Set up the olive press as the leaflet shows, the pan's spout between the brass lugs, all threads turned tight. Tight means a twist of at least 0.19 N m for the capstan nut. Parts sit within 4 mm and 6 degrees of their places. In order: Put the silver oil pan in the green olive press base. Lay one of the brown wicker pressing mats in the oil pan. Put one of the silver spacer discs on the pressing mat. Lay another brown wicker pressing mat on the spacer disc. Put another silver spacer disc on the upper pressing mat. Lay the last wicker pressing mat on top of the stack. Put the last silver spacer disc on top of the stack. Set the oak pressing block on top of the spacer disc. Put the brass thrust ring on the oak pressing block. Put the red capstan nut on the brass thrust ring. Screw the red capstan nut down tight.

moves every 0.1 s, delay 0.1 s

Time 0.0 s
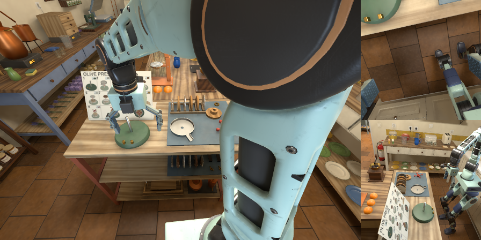C545 R463602338501600500600499507138e516506274

hold
B505499500
B518496500
B533492500
B544489500
B549488500
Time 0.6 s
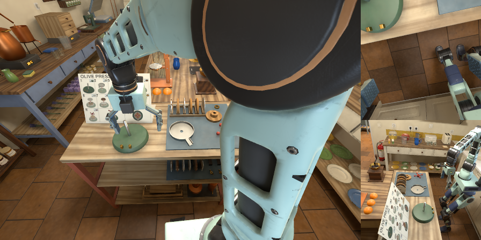C545 R463602338501600500600499507138e515506271

B544490500
B532492500
B516496500
hold
hold
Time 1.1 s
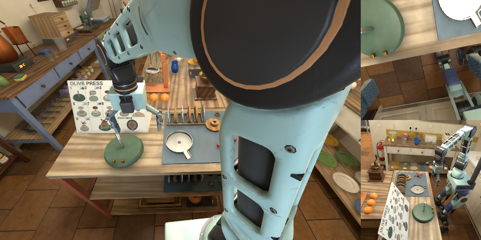C545 R463602338501600499600499507138e515506273

hold
hold
hold
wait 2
R501501501
R502504503500500499500
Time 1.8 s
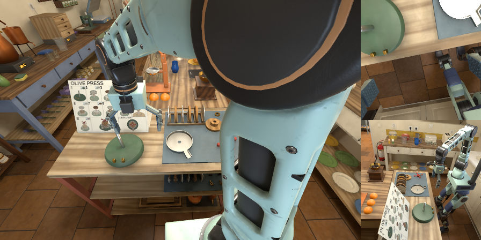C545 R463602338501600500600499507138e516506274

R505509506500500497500
R507512509500500496500e497503512
R508515512500500496500e498504517
R510518514500500496500e498505519
R512521515499499496500e499507522
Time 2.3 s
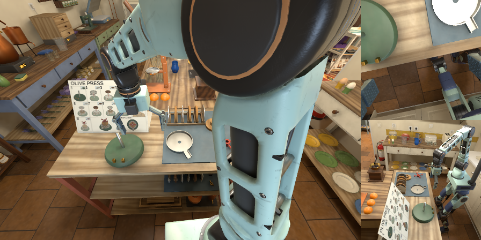C545 R467608342507600500600493507138e514507279

R513521517499499496500e501508524
R513522518499499497500e504508527
R513522518499499498500e509509528
R513521518e513510528
R513519518e517511527
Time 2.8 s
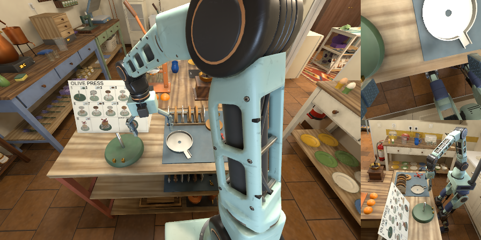C545 R474620351513599497599487509138e516511293

R512517518500500502500e520511526
R510514518500500504500e523511524
R509511517500500504500e524511521
R508507517501501505500e525511518
R506504516501501505500e525510514
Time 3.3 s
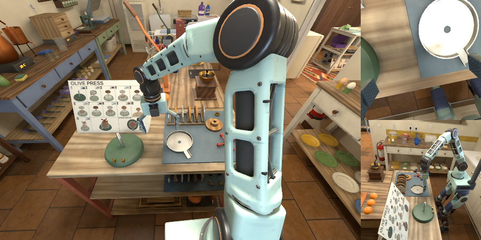C545 R480628361509600497599492509138e527518306

R506502514502501505500e523509512
R505501512502501504500e519507508
R504500509501501503500e515505506
R503500507501501503500e511504504
hold
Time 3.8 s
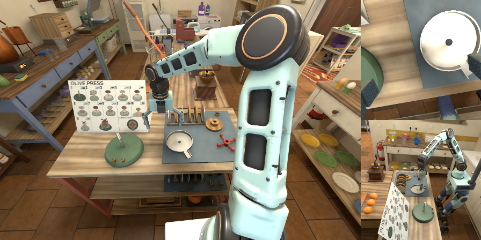C545 R483629368501600499600499507138e539522312

R501500501
hold
hold
R500510500500500500460
R500519500500500500460
R501524500500500500460
